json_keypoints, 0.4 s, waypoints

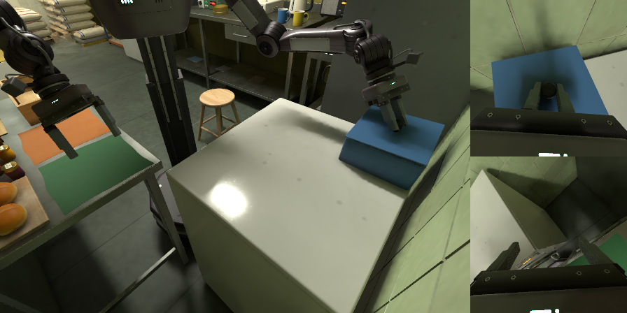R 461 -179 160, 44 29 -85, -5 -94 -34, 110. L 596 583 118, 66 16 -73, 18 -98 -5, 27. Base. Camera 959 26 478, -72 20 -67, 30 95 -4
{"right": {"points": [408.2, -213.1, 262.6, 464.2, -118.1, 182.4, 457.5, -239.7, 138.3]}, "left": {"points": [516.2, 564.0, 205.4, 600.1, 559.8, 116.6, 591.6, 605.6, 118.7]}, "base": [0.0, 0.0, 0.000]}

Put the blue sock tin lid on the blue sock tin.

{"right": {"points": [408.4, -213.3, 262.5, 464.4, -118.2, 182.4, 457.8, -239.7, 138.1]}, "left": {"points": [517.5, 570.0, 197.7, 598.2, 575.1, 108.5, 594.6, 594.8, 108.6]}}
